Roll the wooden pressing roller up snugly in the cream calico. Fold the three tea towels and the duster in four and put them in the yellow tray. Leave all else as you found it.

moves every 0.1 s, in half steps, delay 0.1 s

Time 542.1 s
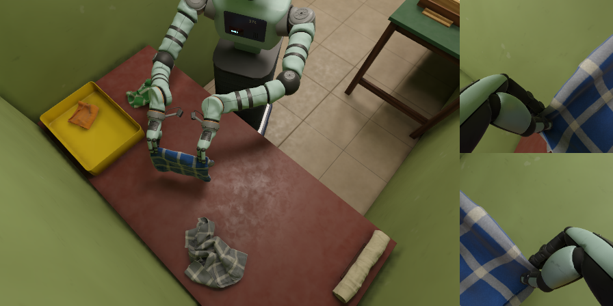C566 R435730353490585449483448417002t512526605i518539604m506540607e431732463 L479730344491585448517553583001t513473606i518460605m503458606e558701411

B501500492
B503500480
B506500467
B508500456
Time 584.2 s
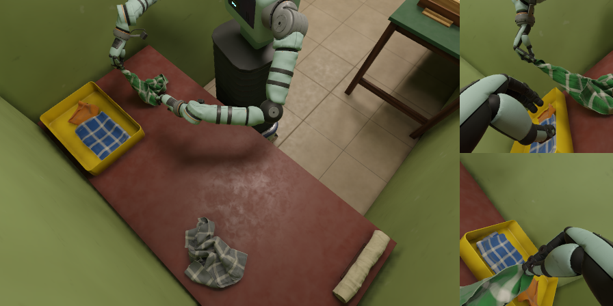C566 R389723447489598482450479416000t513538605i519538604m505543607e423704545 L436738410457586526574550455030t513482604i518439605m503440605e544716389

R502460502e506458497 L500458502e495462509
R502462502e506460497 L500462502e496464511
R502460502e506458497 L502460502e497464509
R502458502500502498500e504456497 L502458502e497464509
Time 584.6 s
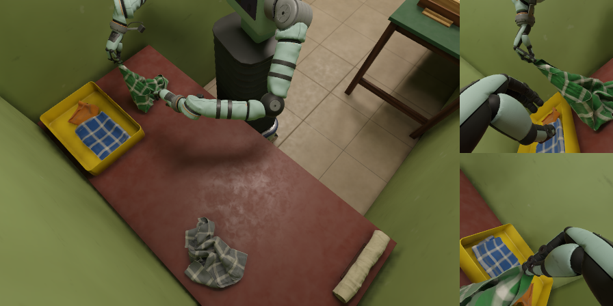C566 R389715447488598482450479416000t513538605i519538604m505543607e424695544 L436730410457586526574550455030t513482604i518439605m503440605e543708391

R502466502e506460497 L502466502e496468511
R500476502500500500500e506468497 L502476502e496472513
R500486502e504482497 L502486502e496486511
L500494502
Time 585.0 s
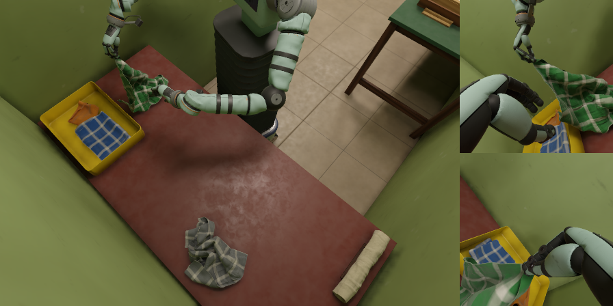C566 R389708447489598482449479416000t513538605i519538604m505543607e425686544 L437723410457586526574550455030t513482604i518439605m503440605e543700393

hold
hold
hold
hold
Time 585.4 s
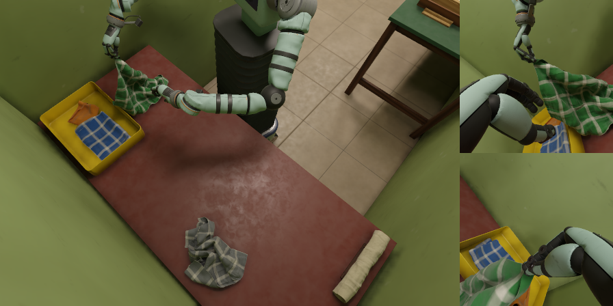C566 R389709447489598483449480416000t513538605i519538604m505543607e426686544 L436724410457586526574550455030t513482604i518439605m503440605e543700394

hold
hold
hold
hold
